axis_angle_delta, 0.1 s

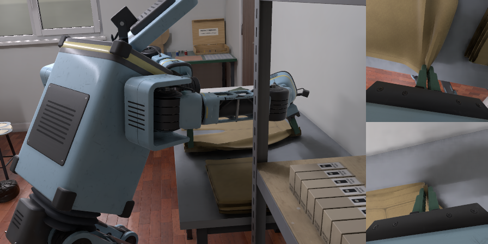R 716 -285 39, 30 -25 -92, -63 -78 1, 8. L 322 -87 57, -3 -3 -100, -63 -77 4, 5. Base. Camera -513 -950 570, 64 69 -34, 72 -69 -5

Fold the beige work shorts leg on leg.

right position: 0.1 0.5 1.2; rotation: -0.89 -0.17 0.42 1.2; gripper: 0.8
left position: 0.5 1.0 2.3; rotation: -0.62 0.51 0.59 1.9; gripper: 0.7
base: 0.0 0.0 0.0
